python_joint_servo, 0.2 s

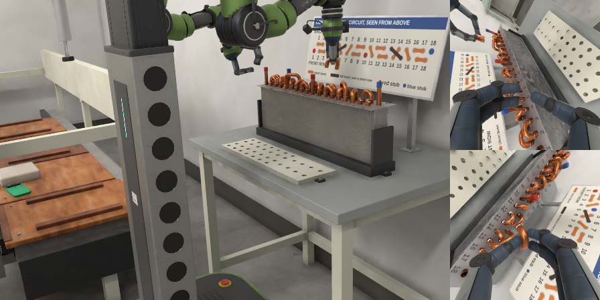R joints -10 -5 117 -3 -114 -42, 466 -106 333, 39 46 -80, 50 62 61, 7, tips 0 -13 145, 12 12 147, -12 11 147. L joints 22 -20 118 15 -105 -71, 362 184 289, 37 -71 -60, -49 40 -77, 14, tips 0 16 129, 12 -15 131, -12 -15 131. Torso joints 834. Base. Camera -520 -1291 522, 43 86 -29, 88 -46 -7
right.servo_j([-0.167, -0.086, 2.045, -0.047, -1.983, -0.738])
right.gripper.move(0.007)
right.move_thumb(0.000, -0.013, 0.145)
right.move_index(0.012, 0.012, 0.147)
right.move_middle(-0.012, 0.011, 0.147)
left.servo_j([0.375, -0.349, 2.053, 0.262, -1.836, -1.239])
left.gripper.move(0.014)
left.move_thumb(0.000, 0.016, 0.129)
left.move_index(0.012, -0.015, 0.131)
left.move_middle(-0.012, -0.015, 0.131)
torso.move(0.834)
base.move(0.000, 0.000, 0.000)

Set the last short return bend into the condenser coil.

right.servo_j([-0.157, -0.079, 2.050, -0.105, -1.983, -0.551])
right.gripper.move(0.000)
right.move_thumb(0.000, -0.009, 0.143)
right.move_index(0.012, 0.007, 0.145)
right.move_middle(-0.012, 0.007, 0.145)
left.servo_j([0.395, -0.329, 2.073, 0.133, -1.809, -1.418])
left.move_middle(-0.012, -0.016, 0.130)
